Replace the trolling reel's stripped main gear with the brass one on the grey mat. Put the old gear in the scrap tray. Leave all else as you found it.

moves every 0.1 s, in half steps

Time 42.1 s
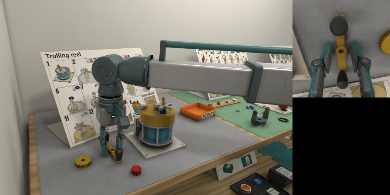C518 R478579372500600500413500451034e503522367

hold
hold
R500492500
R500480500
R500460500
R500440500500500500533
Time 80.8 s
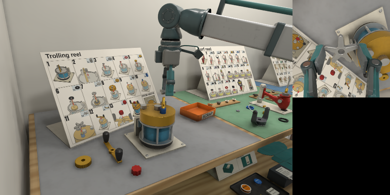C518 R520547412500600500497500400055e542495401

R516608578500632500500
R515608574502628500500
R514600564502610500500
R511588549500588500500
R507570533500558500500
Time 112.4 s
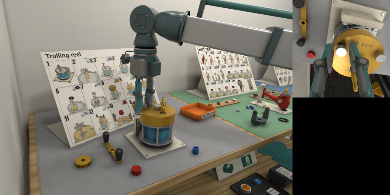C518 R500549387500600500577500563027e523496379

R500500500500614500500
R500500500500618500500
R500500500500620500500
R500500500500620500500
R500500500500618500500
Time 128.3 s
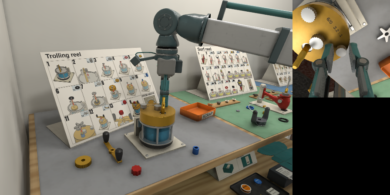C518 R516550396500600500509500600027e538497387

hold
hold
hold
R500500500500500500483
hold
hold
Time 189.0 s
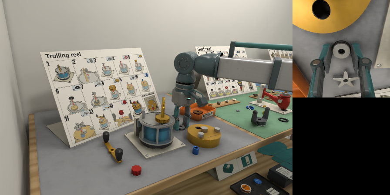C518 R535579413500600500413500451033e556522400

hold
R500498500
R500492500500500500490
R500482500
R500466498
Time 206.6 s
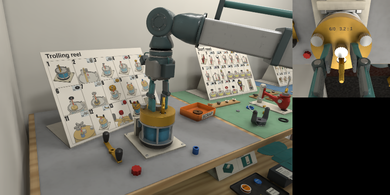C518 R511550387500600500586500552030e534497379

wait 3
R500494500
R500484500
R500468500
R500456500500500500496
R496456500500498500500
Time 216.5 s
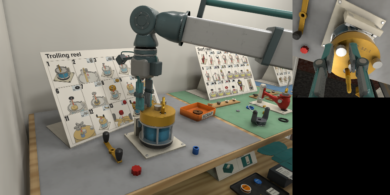C518 R500550387500600500557500582026e524497379

hold
hold
R500500500500500500483
hold
hold
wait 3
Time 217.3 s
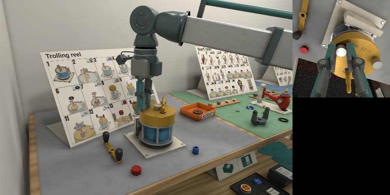C518 R500550387500600500557500582017e524497379

hold
hold
R500500500500524500500
R500500500500568500500
R500500500500606502500
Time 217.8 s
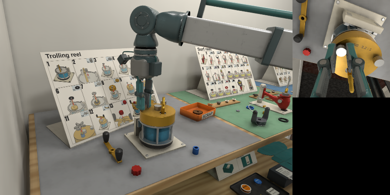C518 R500550387500600500569500573016e524497379

R500500500500626502500
R500500500500632502500
R500500502498634500500
R500500502498636500500
R500500502500636500500
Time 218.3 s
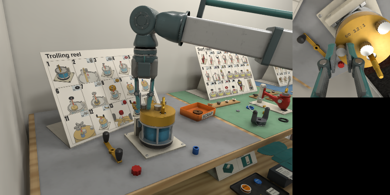C518 R500550387500600500599500484016e523497380

R500500500500636500500
R500500500502634500500
R500500500500634500500
R500500500500634500500
R500500500500636500500
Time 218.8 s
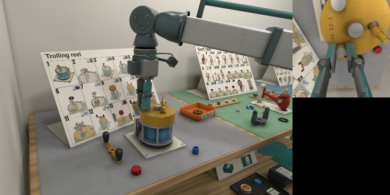C518 R500550387500600500539500408016e523497379

R500500500500636500500
R500500500500636500500
R500500500500634500500
R500500500500634500500
R500500500500634500500
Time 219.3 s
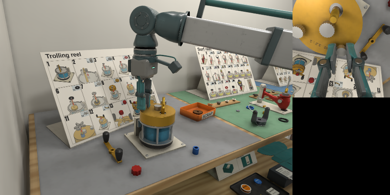C518 R500550387500600500443500418016e523497380

R500500500500636500500
R500500500500636500500
R500500500500636500500
R500500500500634500500
R500500500500634500500
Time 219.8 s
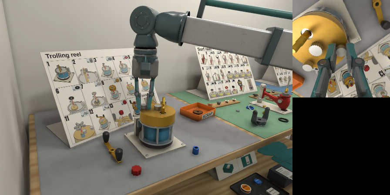C518 R500550387500600500400500505016e524497380

R500500500500634500500
R500500500500636500500
R500500500500636500500
R500500500500634500500
R500500500500634500500
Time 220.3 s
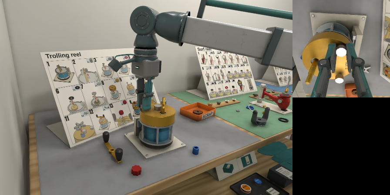C518 R500550387500600500443500582016e524497380

R500500500500614500500
R500500500500576500500
R500500500500540500510
hold
hold
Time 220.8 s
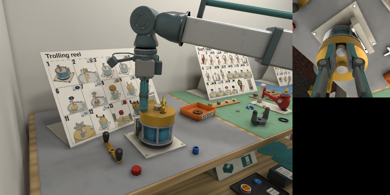C518 R500550387500600500503500600018e524497379

hold
hold
hold
R500500500500476500500
R500500500500432500500
R500500500500394500500
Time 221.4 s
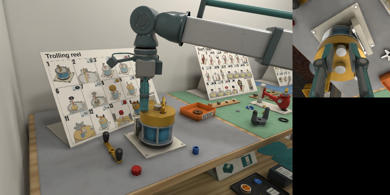C518 R500550387500600500490500599026e524497379

R500500500500372500500
R500500500500366500500
R500500500500364500500
R500500500500364500500
R500500500500364500500
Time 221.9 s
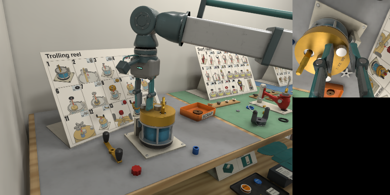C518 R500550387500600500411500547026e524497379

R500500500500364500500
R500500500500364500500
R500500500500364498500
R500500500500364498500
R500500500500364500500
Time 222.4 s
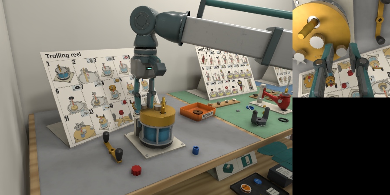C518 R500550387500600500409500458026e523497379

R500500500500364500500
R500500500500364500500
R500500500500364500500
R500500500500364500500
R500500500500364500500
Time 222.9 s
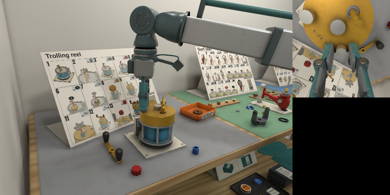C518 R500550387500600500498500400026e524497379

R500500500500364500500
R500500500500364500500
R500500500500364500500
R500500500500364500500
R500500500500364500500
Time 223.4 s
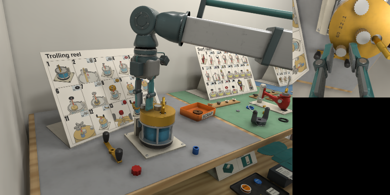C518 R500550387500600500584500446026e524497379

R500500500500364500500
R500500500500364500500
R500500500500364500500
R500500500500364500500
R500500500500364500500
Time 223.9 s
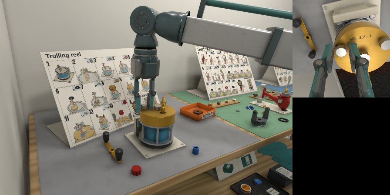C518 R500550387500600500590500544026e524497379

R500500500500388500500
R500500500500432500500
hold
hold
hold
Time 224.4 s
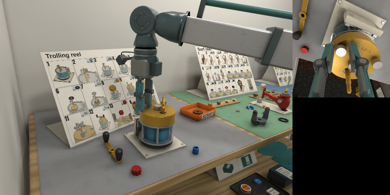C518 R500550387500600500558500582026e524497379

hold
R500500500500500500483
hold
hold
hold
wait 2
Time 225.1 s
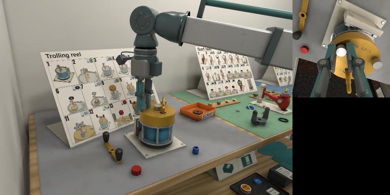C518 R500550387500600500558500582017e524497379

hold
hold
R500500500500524500500
R500500500500568500500
R500500502500606502500
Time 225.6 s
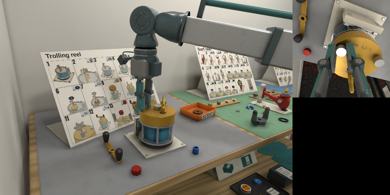C518 R500550387500600500569500573016e524497379

R500500502500626502500
R500500502500632500500
R500500502500634500500
R500500502500634500500
R500500502500634500500
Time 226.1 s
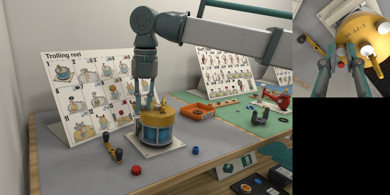C518 R500550387500600500599500484016e524497379

R500500502500636500500
R500500502500636500500
R500500502500636500500
R500500502500634500500
R500500500500634500500
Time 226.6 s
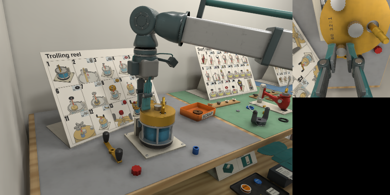C518 R500550387500600500539500408016e523497379

R500500500500634500500
R500500500500636500500
R500500500500636500500
R500500500500636500500
R500500500500634500500
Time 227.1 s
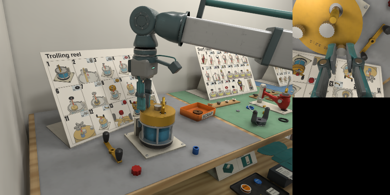C518 R500550387500600500451500413016e523497380

R500500500500634500500
R500500500500634500500
R500500500500636500500
R500500500500636500500
R500500500500636500500
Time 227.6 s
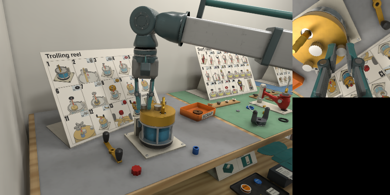C518 R500550387500600500400500505016e523497380

R500500500500634500500
R500500500500634500500
R500500500500634500500
R500500500500636500500
R500500500500636500500
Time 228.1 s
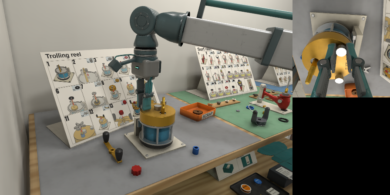C518 R500550387500600500451500587016e524497380

R500500500500614500500
R500500500500576500500
R498500500500538500510
R498500500500516500500
hold
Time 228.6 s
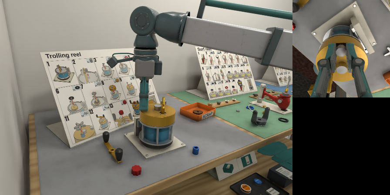C518 R500550387500600500504500600017e524497380

hold
hold
hold
R502500500500476500500
R502500500500436500500
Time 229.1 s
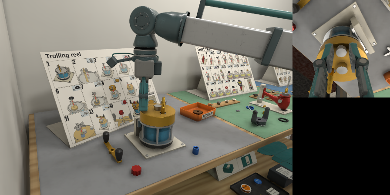C518 R500550387500600500501500600027e523497380

R500500500500400500500
R500500500500380500500
R500500500500374500500
R500500500500374500500
R500500500500374500500
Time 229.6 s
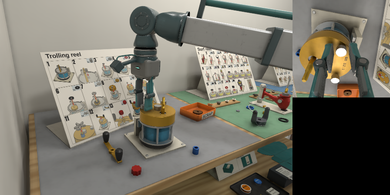C518 R500550387500600500427500568026e524497379

R500500500500374500500
R500500500500372500500
R500500500500372500500
R500500500500372500500
R500500500500372500500
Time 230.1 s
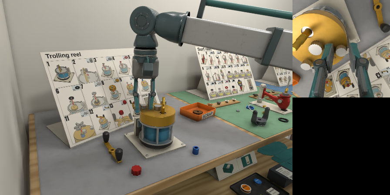C518 R500550387500600500402500479026e524497379

R500500500500372498500
R500500500500374498500
R500500500500374500500
R500500500500374500500
R500500502500396500500
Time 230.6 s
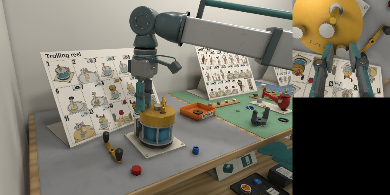C518 R500550387500600500460500408026e523497379

R500500500500436500500
R500500500500472500500
hold
hold
hold
R500500500500500500483
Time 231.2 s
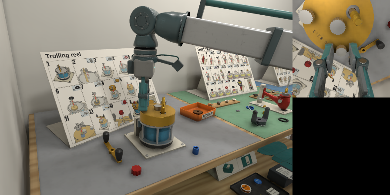C518 R500550387500600500487500401026e523497379

hold
hold
hold
hold
hold
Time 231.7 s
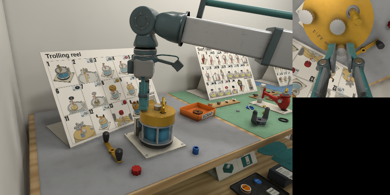C518 R500550387500600500488500401017e523497379

R500500500500506500500
R500500500500532500500
R500500500500562500500
R500500500500584500500
R500500500500592500500
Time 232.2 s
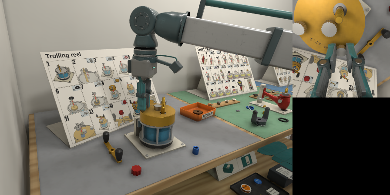C518 R500550387500600500453500412016e523497379

R500500500500594500500
R500500500500592500500
R500500500500586500500
R500500500500576500500
R500500500500570500500
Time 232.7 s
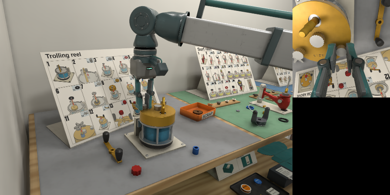C518 R500550387500600500409500458016e523497379

R500500500500566500500
R500500500500566500500
R500500500500566500500
R500500500500566500500
R500500500500566500500
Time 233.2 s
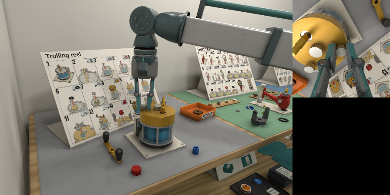C518 R500550387500600500400500506016e523497380

R500500500500566500500
R500500500500566500500
R500500500500568500500
R500500500500568500500
R500500500500566500500
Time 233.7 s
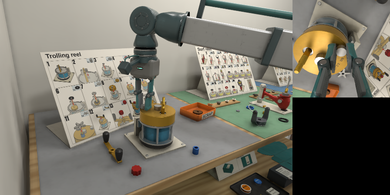C518 R500550387500600500416500554016e523497380

R500500500500564500500
R500500500500552500500
R500500500500498500500
hold
hold
